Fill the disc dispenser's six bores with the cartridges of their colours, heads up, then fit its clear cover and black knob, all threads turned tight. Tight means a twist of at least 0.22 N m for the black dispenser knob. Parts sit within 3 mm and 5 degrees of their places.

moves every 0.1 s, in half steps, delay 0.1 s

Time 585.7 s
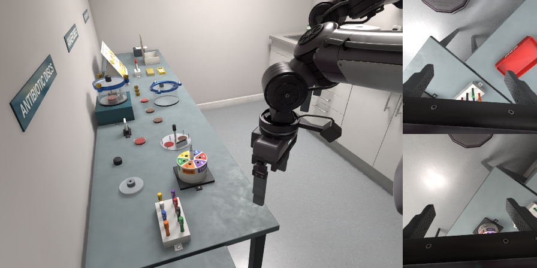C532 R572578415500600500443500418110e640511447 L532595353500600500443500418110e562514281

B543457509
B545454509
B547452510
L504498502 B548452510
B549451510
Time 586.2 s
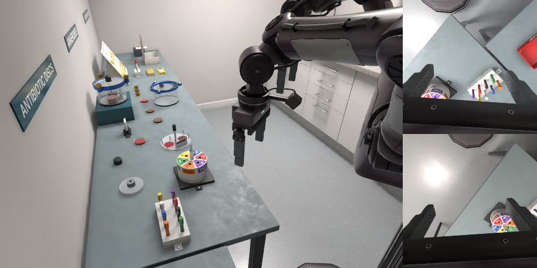C532 R563578448500600500446500416110e630511481 L526595384500600500446500416110e559514312

B549450510
B548451510
B548452510
B547453509
B545455509
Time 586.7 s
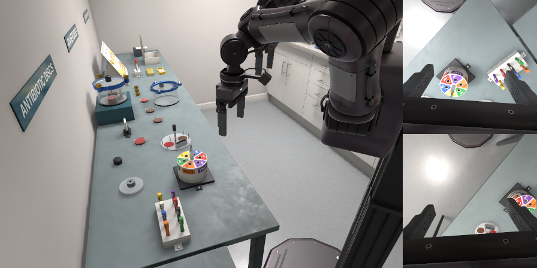C532 R554578479500600500449500414110e618511518 L519595415500600500449500414110e553514346

B542457508
B539460508
B536464508
B532467507
B528471506
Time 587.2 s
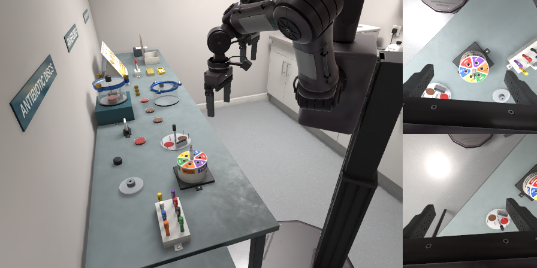C532 R544578509500600500452500412110e607511550 L511595443500600500452500412110e548514375

B524476505
B519481504
B514485503
B509490502
B505495501
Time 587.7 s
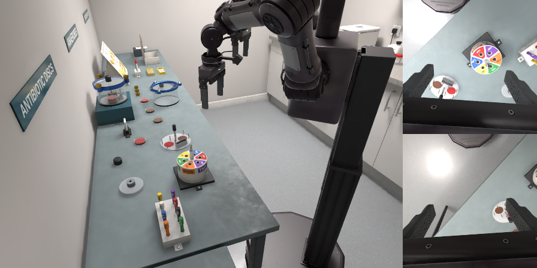C532 R538578525500600500453500412110e601511567 L506595458500600500454500411110e545514391

hold
hold
hold
hold
hold
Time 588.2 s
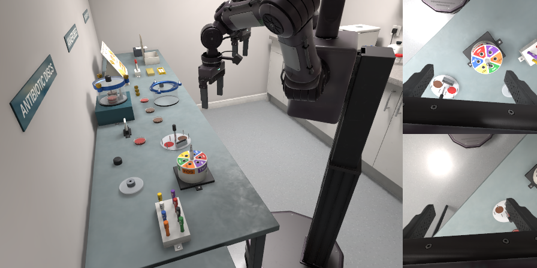C532 R537578525500600500454500411110e600511568 L506595459500600500454500411110e544514393

hold
hold
hold
L491512475500510500460
L475526446500522500460
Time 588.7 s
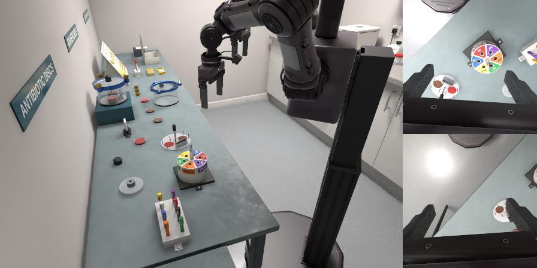C532 R537578526500600500454500411110e600511568 L506595459500600500454500411110e544514393

L464536428500526500460
L458542417499526502500
L457546411499524502460
L456544413499524502460
L456544413499526502460
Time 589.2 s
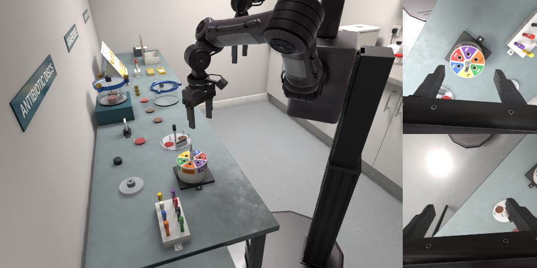C532 R537578526500600500454500411110e600511568 L495606439501600500435501424076e545522384

L459544412499526502460
L457544411499524502500e498512492
L456542413499524502500e494506499
L456542413499526502500
L454544412499526502500
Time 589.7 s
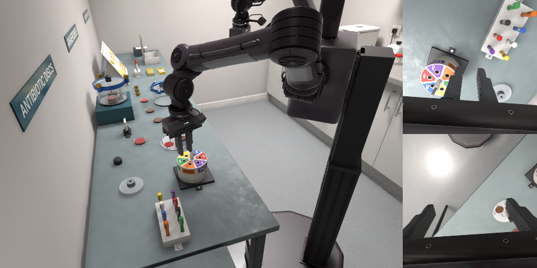C532 R537578526500600500454500411110e600511569 L481620413501600501417501444021e545527379

L456544413499524502500
L458544414499526502500
L464536427499526502500
L473526445499522502500
L487512470499514502500
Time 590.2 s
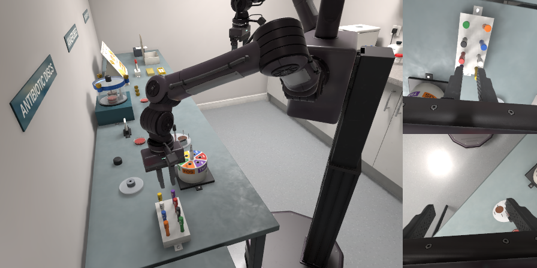C532 R537578526500600500454500411110e600511569 L470631391501600501407501464021e539531379

hold
hold
hold
hold
hold
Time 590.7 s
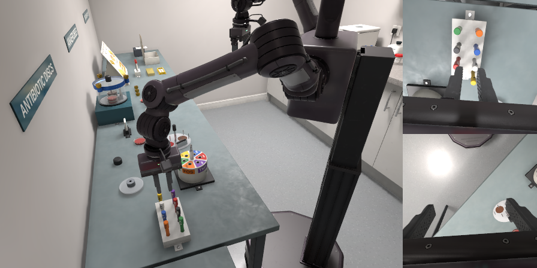C532 R537578526500600500454500411110e600511569 L468633388500600501405500470021e537532380

hold
L505496503
hold
hold
L504498500
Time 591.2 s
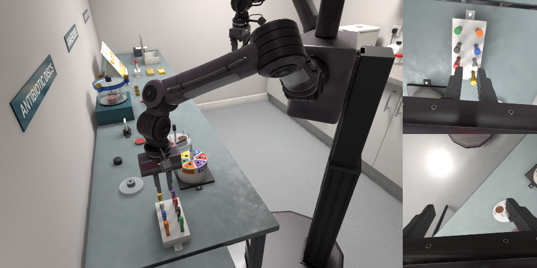C532 R537578526500600500454500411110e600511569 L468633388500600501405500470021e538532380

hold
L501508498
L499526493
L497542489e479520500
L495554488e475526500
L495560488
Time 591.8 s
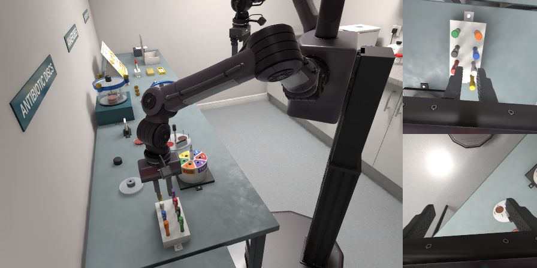C532 R537578526500600500454500411110e600511569 L467637387500600501405501470021e535534379

L496560491499500502500
L498554495
L502546496
L503530499
hold
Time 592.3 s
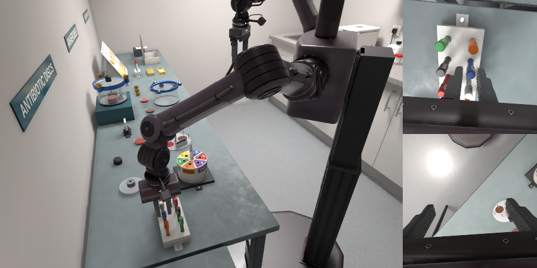C532 R537578526500600500454500411110e600511569 L465654384500600500405500470021e530543378

L504498502
hold
hold
hold
L503498499500500500479
hold
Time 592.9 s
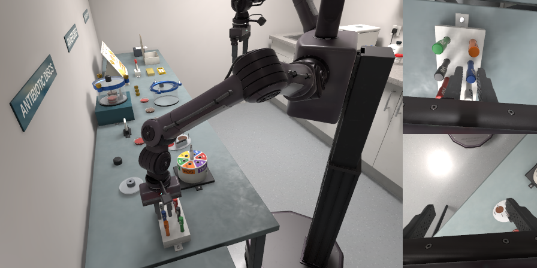C532 R537578526500600500454500411110e600511569 L465656384500600500405500470021e530544378

hold
hold
hold
hold
L504492502
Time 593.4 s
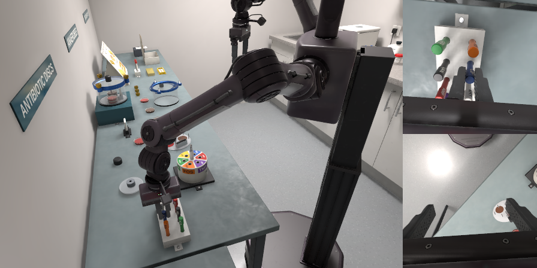C532 R537578526500600500454500411110e600511569 L465656384500600500405500470013e529545378

L504470502
L504446502
L506424506
L510412512
L513410534e520452518
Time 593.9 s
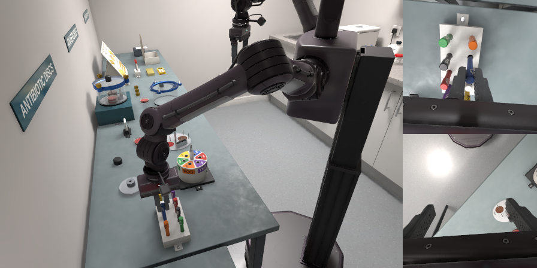C532 R537578526500600500454500411110e600511569 L465646384500600500405500470012e533539378

L519414558e518452521
L524422574
L526430582
L528438588
L528444592
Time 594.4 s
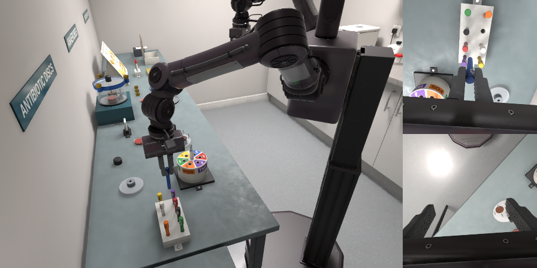C532 R537578526500600500454500411110e600511569 L470624400499600500405499470012e540527382

L529452595
L531458598
L532464601e489478533
L531470603
L530484605
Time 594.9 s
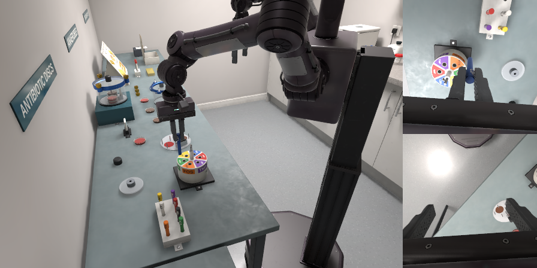C532 R537578526500600500454500411110e600511568 L478611427500600500405500470012e540521388

L530498605e459504530
L529520595e452512531
L525544581e447522531
L517570557e443536522
L511588531e448538517
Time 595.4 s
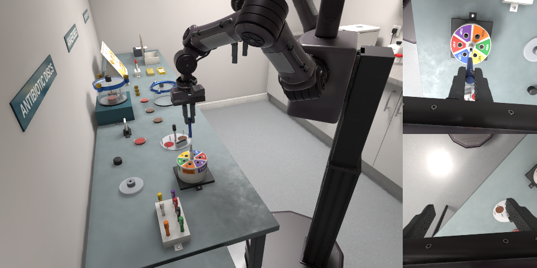C532 R537578526500600500454500411110e600511568 L485614454500600500405500470012e530521397

L507580513e462530516
L505558503
L504530500
hold
L503498499
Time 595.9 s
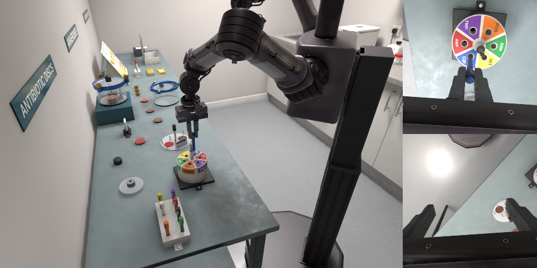C532 R537578526500600500454500411110e600511568 L486632458500600500405500470012e521528400

R504500502
hold
hold
L500508500
L500520500
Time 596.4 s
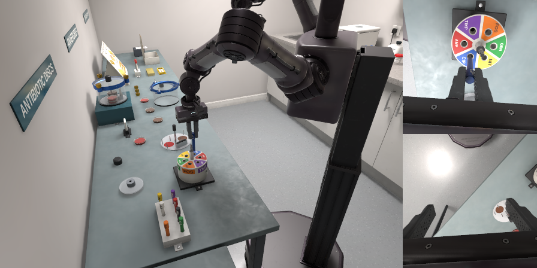C532 R537578526500600500454500411110e600511568 L486632458500600500405500470012e521529400

L502526501501500498500
L502530501
L502536501
L504542500
L504548500
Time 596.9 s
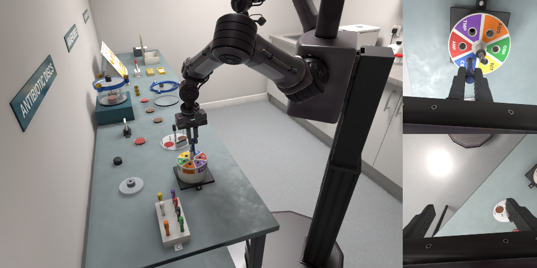C532 R537578526500600500454500411110e600511568 L486640458501600501405501470012e518531401

L503550499
L503544499
L504534497
L504516497
L504508497
